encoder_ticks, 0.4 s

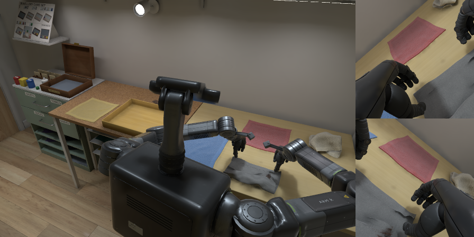R joints 97 48 -101 94 64 -43 48, 609 -194 814, 3 11 -99, 97 23 5, 46, tips 15 16 124, 21 77 126, 4 78 126, -12 75 122, -28 78 109. L joints 74 14 -66 89 35 -84 63, 584 -20 828, -1 -10 -99, -100 6 0, 40, tips 15 -19 124, 21 -74 125, 4 -74 125, -13 -75 122, -27 -76 110. Torso joints 199. Base. Camera -337 -272 1602, 71 46 -54, 54 -84 -1
3154,2593,894,3116,2779,1556,2589,46,15,16,124,21,77,126,4,78,126,-12,75,122,-28,78,109,2885,2204,1299,3061,2442,1095,2762,40,15,-19,124,21,-74,125,4,-74,125,-13,-75,122,-27,-76,110,199,0,0,2048

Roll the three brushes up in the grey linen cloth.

3095,2593,907,3116,2609,1578,2741,37,15,20,124,21,72,126,4,73,126,-12,73,122,-28,74,109,2885,2204,1299,3062,2442,1095,2762,40,15,-19,124,21,-74,125,4,-74,125,-13,-75,122,-27,-77,110,199,0,0,2048
